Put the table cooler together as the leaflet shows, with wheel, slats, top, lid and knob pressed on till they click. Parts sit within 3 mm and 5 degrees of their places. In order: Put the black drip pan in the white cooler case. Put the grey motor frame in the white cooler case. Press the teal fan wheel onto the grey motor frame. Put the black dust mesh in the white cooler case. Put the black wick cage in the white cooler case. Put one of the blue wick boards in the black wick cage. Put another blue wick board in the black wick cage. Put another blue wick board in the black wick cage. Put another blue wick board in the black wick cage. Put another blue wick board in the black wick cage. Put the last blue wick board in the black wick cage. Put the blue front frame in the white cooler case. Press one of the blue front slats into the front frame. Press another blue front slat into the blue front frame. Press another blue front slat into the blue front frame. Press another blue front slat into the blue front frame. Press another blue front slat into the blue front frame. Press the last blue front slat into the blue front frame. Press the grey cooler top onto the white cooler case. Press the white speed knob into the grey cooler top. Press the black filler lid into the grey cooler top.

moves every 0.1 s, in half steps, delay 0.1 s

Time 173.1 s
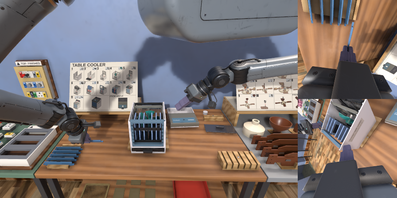C526 R526592418436575515566545560000e645535381 L429628405503584554504446584003e414523309

R450504516506496464500 L586500471539500498500
R458514514506496464500 L589502473539500498500
R469520509504494463500 L591504474538500500500e560534464
R477522507504494463500 L590508475538500500500e568540474
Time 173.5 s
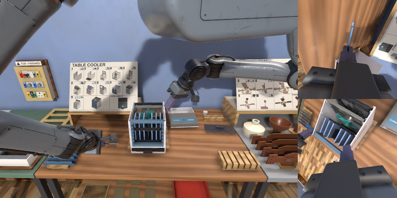C526 R517595421458589517573523564000e624547387 L448629399504565576503424565003e425528299

R484524507504496463500 L590508480539498498500e578546480
R492530505504496463500 L594510480537498497500
R496528502504496470500 L593512482536500499500
R499524502502498485500 L593512486536500499500
